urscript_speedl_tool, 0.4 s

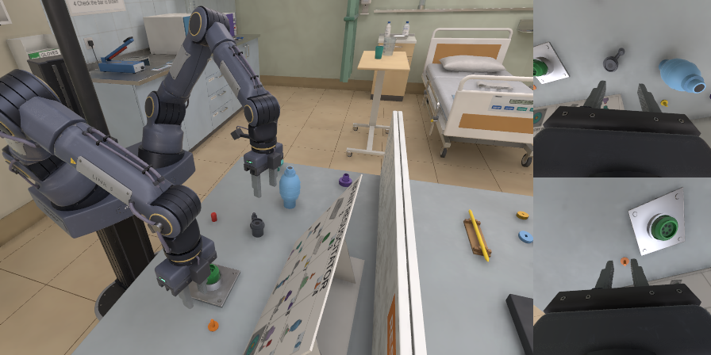R -167 533 397, -1 100 0, 56 0 83, 31. L -19 471 699, 0 100 -1, 63 0 78, 58. Base. Camera 625, -2 53 85, 100 3 0

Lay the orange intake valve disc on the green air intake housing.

speedl(in_tool([-0.064, 0.015, 0.093, -0.01, 0.00, -0.01]), a=5) # right
rq_move(184) # right
speedl(in_tool([0.016, 0.220, -0.061, 0.00, 0.00, -0.14]), a=5) # left
rq_move(121) # left
set_base([0.000, 0.000, 0.000])
